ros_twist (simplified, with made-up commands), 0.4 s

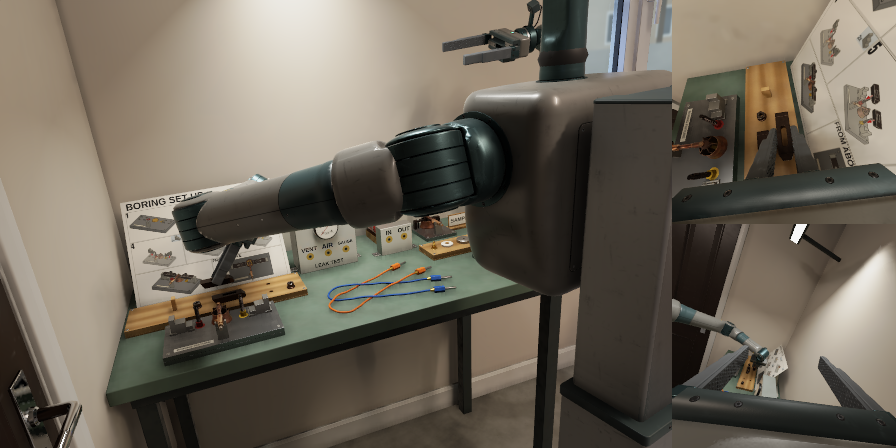R 550 -246 562, 34 94 -7, 91 -30 28, 128. L 714 440 67, 10 57 -82, 98 -18 0, 25. Base. Camera -408 618 546, 85 -41 -32, -46 -88 -10

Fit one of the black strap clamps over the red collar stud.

right_twist: {linear: {x: 0.000, y: -0.001, z: 0.000}, angular: {x: 0.00, y: 0.00, z: 0.00}}
right_gripper: {position: 0.128}
left_twist: {linear: {x: -0.087, y: 0.051, z: 0.054}, angular: {x: 0.00, y: 0.00, z: 0.00}}
left_gripper: {position: 0.000}
cmd_vel: {linear: {x: 0.000, y: 0.000}, angular: {z: 0.000}}
